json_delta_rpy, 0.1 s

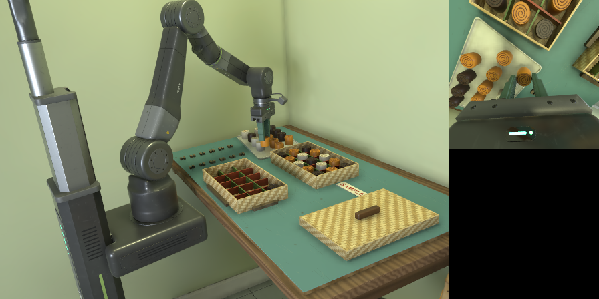R 554 78 88, 0 0 -100, -90 -43 0, 34. Base. Camera -274 -1042 554, 47 81 -34, 84 -53 -10

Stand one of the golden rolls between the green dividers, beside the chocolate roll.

{"arm": {"position": {"x": -7.7, "y": -8.6, "z": 12.4}}}
